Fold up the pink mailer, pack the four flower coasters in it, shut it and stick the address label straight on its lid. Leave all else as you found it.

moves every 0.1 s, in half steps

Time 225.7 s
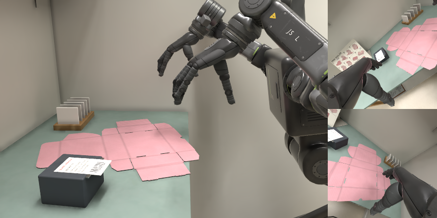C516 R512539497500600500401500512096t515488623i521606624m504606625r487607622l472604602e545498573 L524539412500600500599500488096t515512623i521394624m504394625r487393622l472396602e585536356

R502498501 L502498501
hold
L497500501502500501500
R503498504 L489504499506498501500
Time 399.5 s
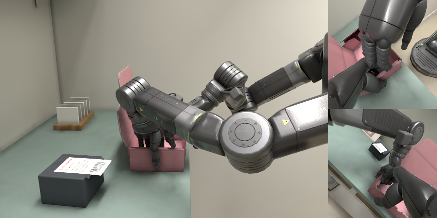C516 R515579441487599497402486483051t515513624i521579625m504580625r488581622l472583609e570569513 L496593438511596473482475405006t515461623i520439625m504440626r488443622l472443609e541553381

Ri500503502 Lt501491497m500503498
Lt501493498i500504499m500502499
Ri501503502 Lt500498500i500501500m500501500r500501500
Lt500501500i500499500m500499500r500499500l500499500
Lt500501500i500499500m500498500r500498500l500498500
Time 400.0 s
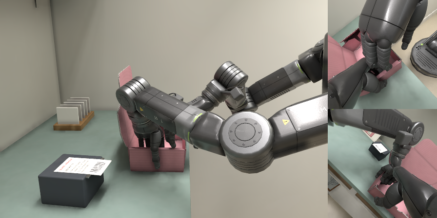C516 R515579441486599497403486483051t515513624i521579626m504580625r488581622l472583609e570569513 L496593438511596473482475405008t515462624i520439626m504440626r488443622l472443609e541553381

Ri501504501 Lt500502500i500498500m500498500r500497500l500497500
Lt500502500i500497500m500497500r500497500l500497500
hold
hold
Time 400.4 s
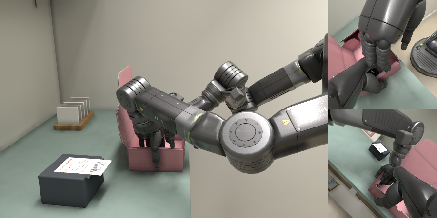C516 R515579441486599497402486483053t515513624i521583626m504580625r488581622l472583609e570569513 L496593437511595472482475405013t514465624i520436626m504437626r488440622l472440609e541554380

R500540504 Lt501503500i500501500m500499500r500496500l500495500
R500542504i501500501 Ll500495500
R500546504 Lt501504501i501501500
R500548504
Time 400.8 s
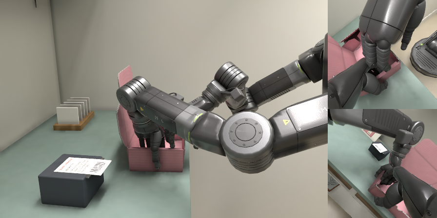C516 R515579441486599497403485483053t515513624i521582626m504580625r488581622l472583609e570569513 L497593437511595472482475405016t515468624i520436626m504436626r488436622l472435609e541554380

R500550504i501499500
hold
R498550504i501498500
Ri500497501
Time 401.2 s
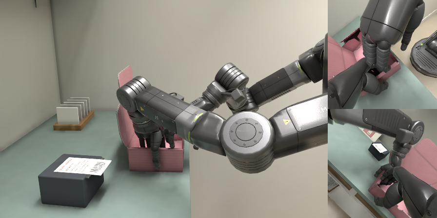C516 R515580441485599497403485483053t515513624i521583624m504580625r488581622l472583609e571570513 L497593437511596472482475405018t515470625i521436626m504436626r488436622l472434609e541554380

Lm500501500
Ri500497502
hold
Ri501496502 L494502499
Ri501496502 L491504500
hold
